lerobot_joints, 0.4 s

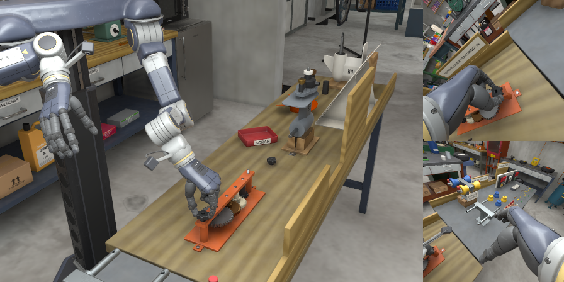R joints 60 91 -72 133 53 -102 122, 443 -221 324, 40 24 -88, 64 -77 8, 96, tips 15 -12 123, 21 106 124, 4 106 125, -13 107 122, -28 104 102. L joints -15 45 -30 64 -11 -87 60, 596 -5 95, 0 1 -100, -94 -35 0, 12, tips 23 -28 124, 15 -65 126, 6 -45 63, -10 -43 56, -22 -42 51. Torso joints 593. Base. Camera 1270 -583 735, -66 60 -44, 68 73 -2
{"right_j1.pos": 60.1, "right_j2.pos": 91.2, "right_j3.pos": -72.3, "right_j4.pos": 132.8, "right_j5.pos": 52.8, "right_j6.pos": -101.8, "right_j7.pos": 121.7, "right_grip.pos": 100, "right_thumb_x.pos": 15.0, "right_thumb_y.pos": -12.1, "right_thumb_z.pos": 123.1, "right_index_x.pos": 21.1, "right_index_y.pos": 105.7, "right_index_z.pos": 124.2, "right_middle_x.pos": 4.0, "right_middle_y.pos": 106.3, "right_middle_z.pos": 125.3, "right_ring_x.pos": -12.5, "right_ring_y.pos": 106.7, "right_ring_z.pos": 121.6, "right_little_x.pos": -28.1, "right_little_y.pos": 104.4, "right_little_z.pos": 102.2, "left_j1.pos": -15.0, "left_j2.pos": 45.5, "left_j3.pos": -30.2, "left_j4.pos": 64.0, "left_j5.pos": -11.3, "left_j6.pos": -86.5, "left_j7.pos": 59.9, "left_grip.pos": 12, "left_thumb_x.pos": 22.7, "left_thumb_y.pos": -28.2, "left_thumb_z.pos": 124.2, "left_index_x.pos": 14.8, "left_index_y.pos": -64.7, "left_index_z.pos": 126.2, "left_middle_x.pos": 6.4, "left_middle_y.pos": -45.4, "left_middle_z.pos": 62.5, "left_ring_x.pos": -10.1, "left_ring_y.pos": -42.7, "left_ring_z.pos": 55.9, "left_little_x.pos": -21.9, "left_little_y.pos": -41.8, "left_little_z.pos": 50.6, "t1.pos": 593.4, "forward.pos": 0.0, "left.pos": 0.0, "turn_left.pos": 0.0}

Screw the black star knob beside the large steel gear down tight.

{"right_j1.pos": 60.1, "right_j2.pos": 91.2, "right_j3.pos": -72.3, "right_j4.pos": 132.8, "right_j5.pos": 52.8, "right_j6.pos": -101.8, "right_j7.pos": 121.7, "right_grip.pos": 100, "right_thumb_x.pos": 14.9, "right_thumb_y.pos": -12.0, "right_thumb_z.pos": 123.1, "right_index_x.pos": 21.1, "right_index_y.pos": 105.6, "right_index_z.pos": 124.3, "right_middle_x.pos": 3.9, "right_middle_y.pos": 106.3, "right_middle_z.pos": 125.3, "right_ring_x.pos": -12.6, "right_ring_y.pos": 106.7, "right_ring_z.pos": 121.6, "right_little_x.pos": -28.2, "right_little_y.pos": 104.3, "right_little_z.pos": 102.2, "left_j1.pos": -14.6, "left_j2.pos": 46.2, "left_j3.pos": -29.9, "left_j4.pos": 65.8, "left_j5.pos": -10.7, "left_j6.pos": -88.3, "left_j7.pos": 58.3, "left_grip.pos": 25, "left_thumb_x.pos": 19.3, "left_thumb_y.pos": -18.1, "left_thumb_z.pos": 124.1, "left_index_x.pos": 14.6, "left_index_y.pos": -75.5, "left_index_z.pos": 125.1, "left_middle_x.pos": 6.4, "left_middle_y.pos": -45.4, "left_middle_z.pos": 64.5, "left_ring_x.pos": -10.1, "left_ring_y.pos": -40.8, "left_ring_z.pos": 57.9, "left_little_x.pos": -21.4, "left_little_y.pos": -41.3, "left_little_z.pos": 50.9, "t1.pos": 593.5, "forward.pos": -0.1, "left.pos": -0.1, "turn_left.pos": 0.0}
